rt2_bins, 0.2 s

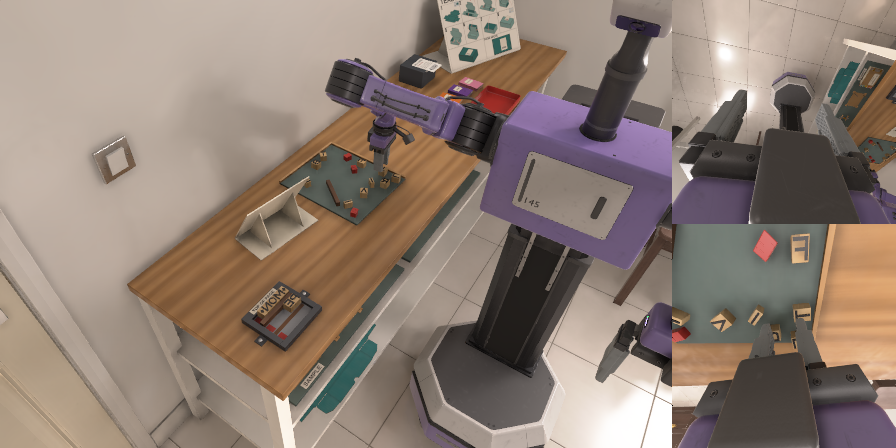R -79 -544 70, 1 0 -100, -99 -12 -1, 31. L 573 191 469, 0 0 -100, 0 -100 0, 94. Base. Camera 1018 36 1033, -58 -40 -71, -57 82 0

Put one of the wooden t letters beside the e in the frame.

0 120 128 125 129 127 124 170 128 128 128 128 128 128 0 128 128 128
